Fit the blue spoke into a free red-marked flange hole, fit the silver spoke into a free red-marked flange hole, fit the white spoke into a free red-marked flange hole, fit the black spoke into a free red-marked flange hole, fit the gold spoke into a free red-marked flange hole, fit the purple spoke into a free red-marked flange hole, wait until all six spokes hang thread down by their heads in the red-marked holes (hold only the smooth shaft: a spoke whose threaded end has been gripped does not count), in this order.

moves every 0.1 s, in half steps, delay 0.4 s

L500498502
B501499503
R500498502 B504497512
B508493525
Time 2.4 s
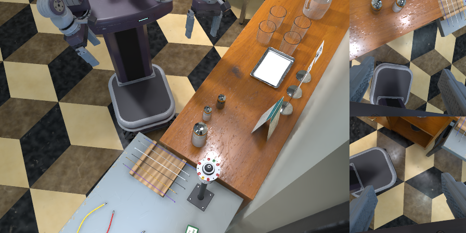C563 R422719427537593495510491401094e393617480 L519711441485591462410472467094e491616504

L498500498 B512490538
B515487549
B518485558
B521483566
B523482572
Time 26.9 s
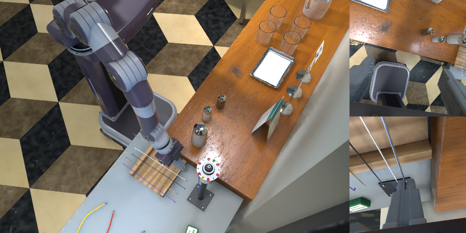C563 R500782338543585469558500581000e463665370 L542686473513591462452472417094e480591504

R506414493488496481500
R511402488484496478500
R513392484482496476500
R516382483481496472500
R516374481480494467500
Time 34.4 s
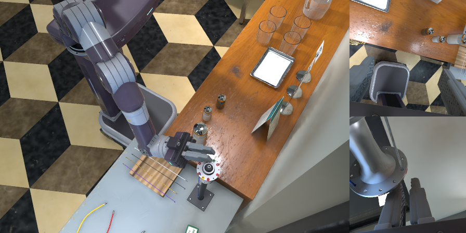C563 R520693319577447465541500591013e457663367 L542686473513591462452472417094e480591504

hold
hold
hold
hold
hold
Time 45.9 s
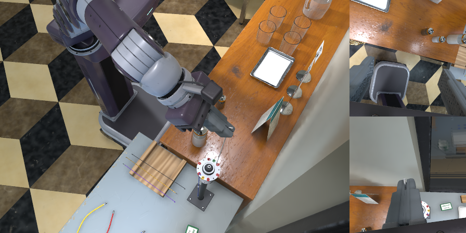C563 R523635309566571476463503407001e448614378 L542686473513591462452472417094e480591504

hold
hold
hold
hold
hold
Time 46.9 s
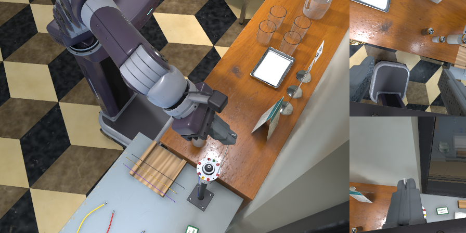C563 R524641308567571477467500406001e448614379 L542686473513592462452472417094e480591504

R500506502
R500512500
R498512500
R498510500
R498508502
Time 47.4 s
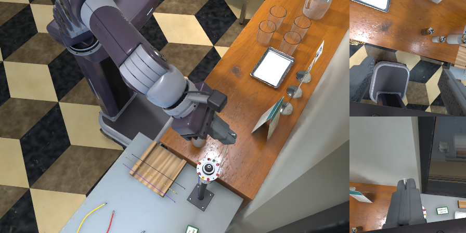C563 R524642308567571477467500406001e448614379 L542686473513591462452472417094e480591504

R497506504
R497504504
R499504504
R500506502
R498508502
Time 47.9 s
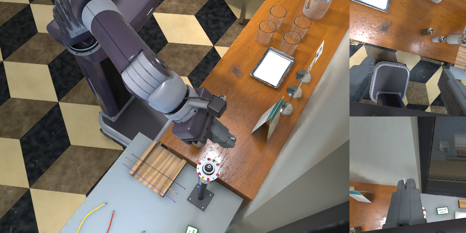C563 R524645308567571477467500406001e448614379 L542686473513592462452472417094e480591504

hold
hold
hold
R497518504
R500538502
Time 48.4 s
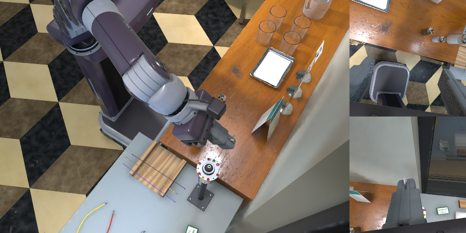C563 R524647308567571477467500406001e448613379 L542686473513591462452472417094e480591504

R500554502
R498562502
R498574502
R498586502
R498592502
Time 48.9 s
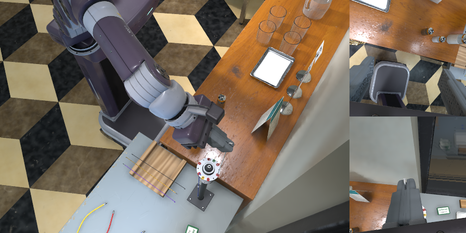C563 R525653308567571477467500406001e448613380 L542686473513591462452472417094e480591504

R498590502
R498586502
R498580502
R498568502
R498556502
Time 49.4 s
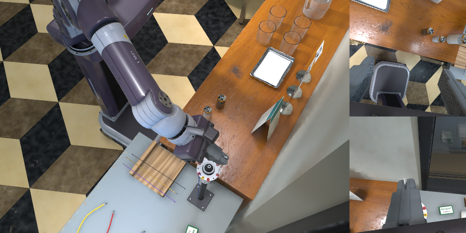C563 R525675308567571477467500405001e449615378 L542686473513591462452472417094e480591504

R498546502
R496534501
R498518502
R498506502498500500514
R498500502500500500512
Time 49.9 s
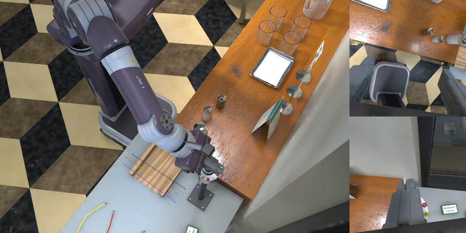C563 R525694308567571477467500405001e451622374 L542686473513591462452472417094e480591504

hold
R498496502
hold
hold
hold
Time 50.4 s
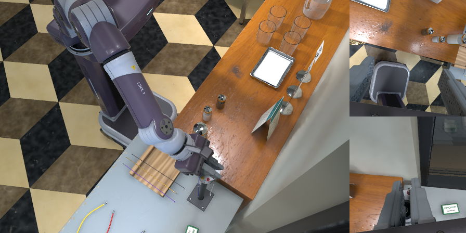C563 R524698308567571477467500405013e452624373 L542686473513591462452472417094e480591504

hold
hold
R487488505506508499500
R476476509513518497500
R467470514520524494500
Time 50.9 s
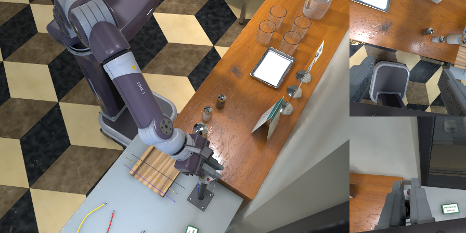C563 R524698308567571477467500405013e452624373 L542686473513591462452472417094e480591504

R464472517524526495500
R462476517528530493500
R460482516530536492500
R458490518533540490500
R457498520535542491500
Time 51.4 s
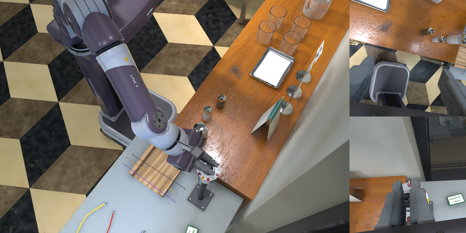C563 R519693310566571476455511411013e449619376 L542686473513592462452472417094e480591504

R461508521537544491500
R463518519537544491500
R468528518537544489500
R470536516535544489500
R472542515535544491500
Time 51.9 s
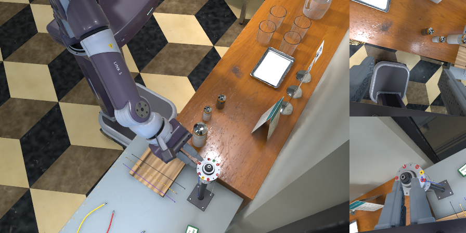C563 R509691314563573474430538439013e443612380 L542686473513592462452472417094e480591504

R474548517535544491500
R478556518535546491500
R480558516533546488500
R481562514533546488500
R483566513531546488500
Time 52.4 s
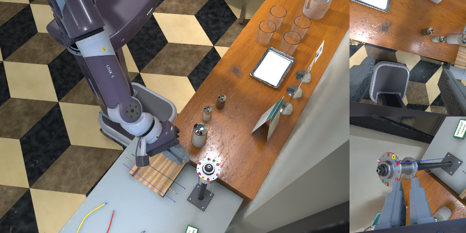C563 R501700318559576474420558488013e441611381 L542686473513592462452472417094e480591504

R485570513531546490500
R487572514531546490500
R489574512531548488500
R489576512531548488500
R490576510529546488500
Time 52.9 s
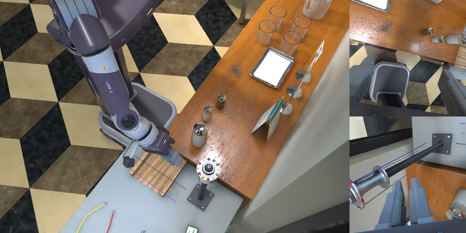C563 R496717322556578472432562539013e443616377 L542686473513591462452472417094e480591504

R492576511529546488500e520550471 Le500500498
R494576509529548490500
R494576507529548490500
R496576507527548487500
R499574506527550487500
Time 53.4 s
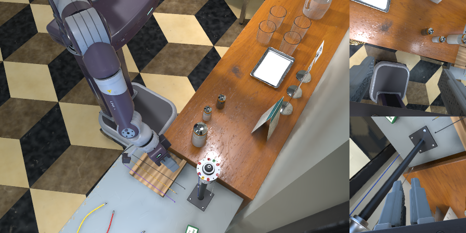C563 R494738324552581472465550579013e447629371 L542686473513591462452472417094e480591504

R499568504527548487500
R502564502525546489500
R504558501523542488500
R504548499520538490500
R504540499518534491500
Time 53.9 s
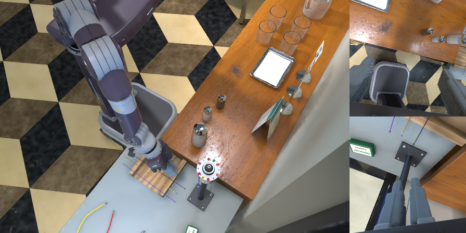C563 R493759326548583471510527596013e453644365 L542686473513591462452472417094e480591504

R505530497514528493500
R502524498511522494500
R502516498509518496500
R502508500505510497500
hold
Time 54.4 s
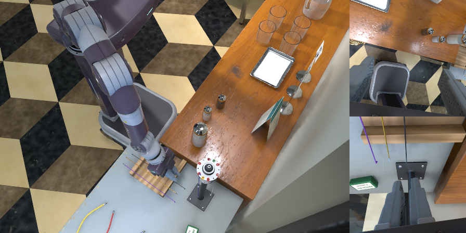C563 R494773326545585471545506589013e456657362 L542686473513591462452472417094e480591504

hold
hold
R498518500
R498540498
R504548493
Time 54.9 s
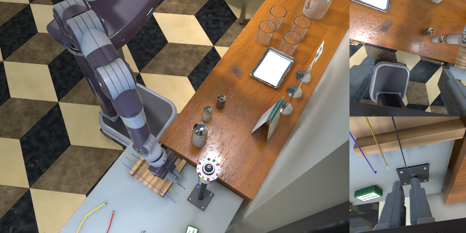C563 R495777325544585471555500584013e457661362 L542686473513591462452472417094e480591504

R510544490
R515538489
R516530491
R514522493498502500500
R509516494
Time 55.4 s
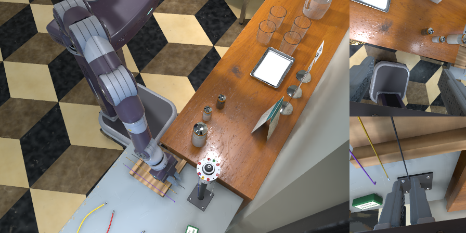C563 R496785324544585471555500584013e458668361 L542686473513591462452472417094e480591504

R505508497
hold
R498498502500500500500
hold
hold
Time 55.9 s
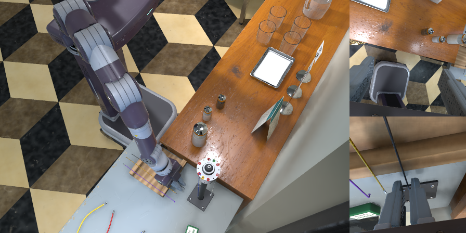C563 R499792322544585471555500583013e459678361 L542686473513591462452472417094e480591504

R500498502500500500487
hold
hold
hold
R498494502
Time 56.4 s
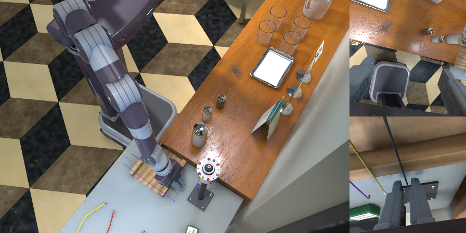C563 R499792322544585471555500583013e459679361 L542686473513591462452472417094e480591504

R498484502
R495474503
R491466506
R485462511
R481462514
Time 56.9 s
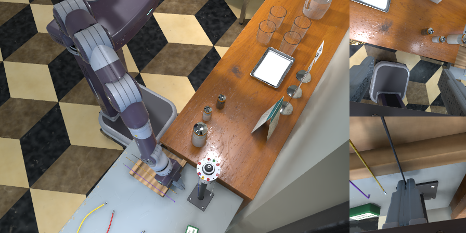C563 R499792322544585471555500583000e459678361 L542686473513592462452472417094e480591504

R478468516
R485482511
hold
hold
hold
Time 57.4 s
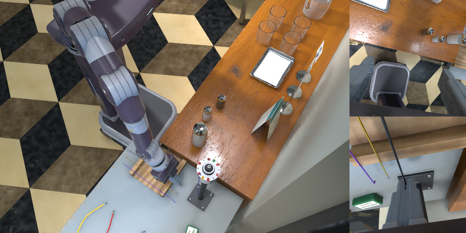C563 R496783324544585471555500583000e458669361 L542686473513592462452472417094e480591504

hold
hold
R500470502495500495500
R502442500492500488500
R504422499489498483500
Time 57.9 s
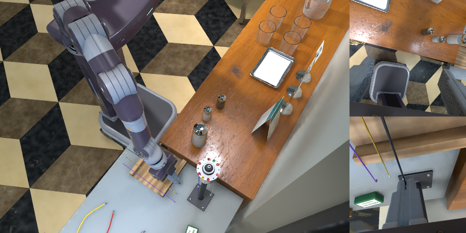C563 R495782325544585471555500583000e457667361 L542686473513592462452472417094e480591504

R502414498488498479500
R504402499486498477500
R507392497483498474500
R507380497482498470500
R507370497480498467500
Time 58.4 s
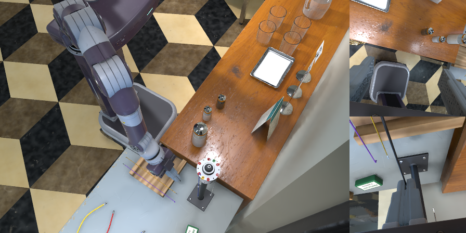C563 R495770324552579466555501584000e456659362 L542686473513592462452472417094e480591504

R509364498479498465500
R511362498479496465500
R511360498479496463500
R509358498477496463500
R509358498477496463500
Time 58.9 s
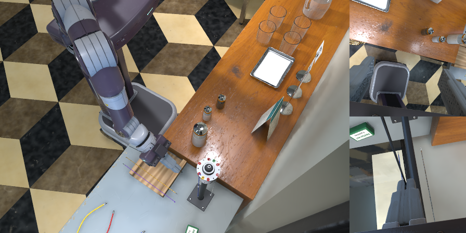C563 R497739323569557455554500584000e449641366 L542686473512592462452472417094e480591504

R511358498477498461500
R513358498477498461500
R513358497475496460500
R513358497475496460500
R513360497477496463500
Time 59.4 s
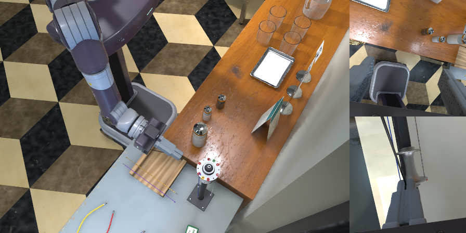C563 R500703322583523449552500585000e442626373 L542686473513592462452472417094e480591504

R513368497479498463500
R513376495481498465500
R515388495482498468500
R518400493484498470500
R520416492485498474500
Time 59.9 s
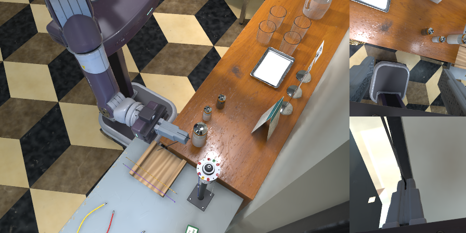C563 R503667321585484450550500586000e439616380 L542686473513592462452472417094e480591504

R522430490486498479500
R522456490489500482500
R522480490493500486500
R513502495
R502516498498500498500
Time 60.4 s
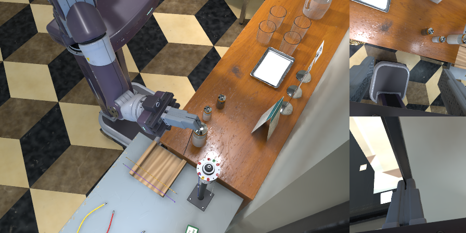C563 R509641318578455456549500587000e441614383 L542686473513591462452472417094e480591504

R498514502
hold
hold
hold
R502504500
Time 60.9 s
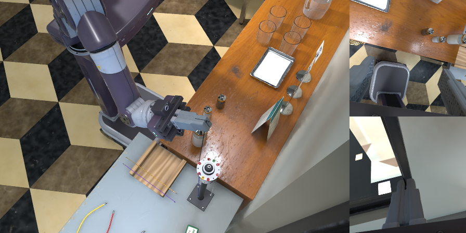C563 R513639316574447459549500587000e445618380 L542686473513591462452472417094e480591504

R502508500
R502510500
R500508502
R498506502
R497506504
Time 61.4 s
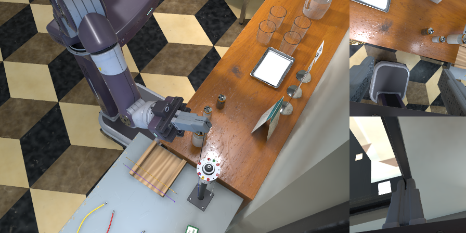C563 R513640316574447459549500587000e446619380 L542686473513591462452472417094e480591504

R498506502
R500506502
R500504502
hold
hold
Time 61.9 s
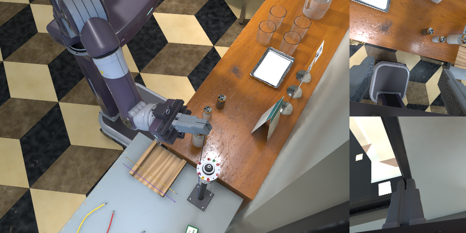C563 R513643316574447459549500587000e446620379 L542686473513591462452472417094e480591504

hold
R498518502
R498538502
R498556502
R498566502
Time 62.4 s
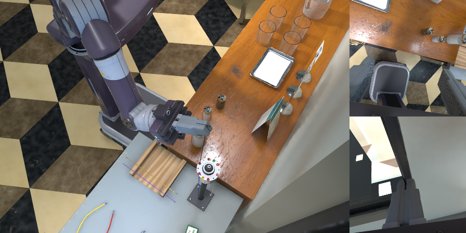C563 R513644316574447459549500587000e447621378 L542686473513591462452472417094e480591504

R498578502
R498586502e524564464 Le500500500
R498594502
R500594500
R500590500
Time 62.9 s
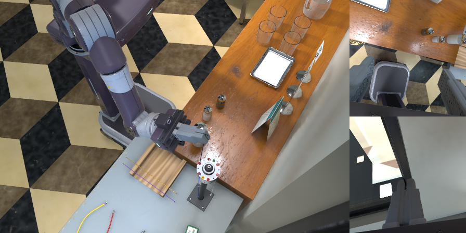C563 R513657316574447459549500587000e449629374 L542686473513591462452472417094e480591504

R498580502
R498570502
R498560502
R498548502
R498536502
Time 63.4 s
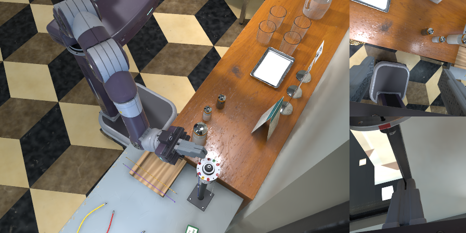C563 R513682316574447459549500587001e455648366 L542686473513591462452472417094e480591504

R498518500
R498506500500500500514
R498498500500500500512
hold
R500496502
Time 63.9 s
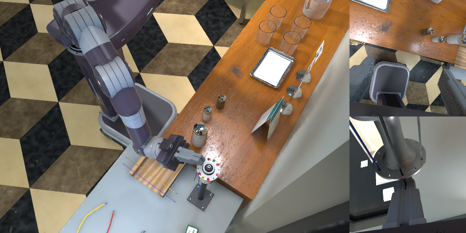C563 R513695316574447459549500587000e456662363 L542686473513591462452472417094e480591504

hold
hold
hold
hold
hold
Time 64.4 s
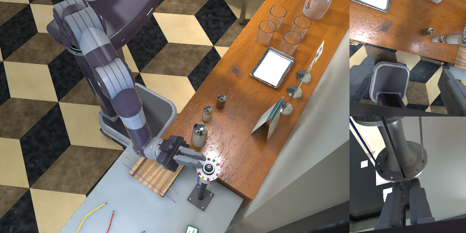C563 R513695316574447459549500587013e456663363 L542686473513592462452472417094e480591504

hold
hold
hold
R479502512502500502500
R458508524505500507500
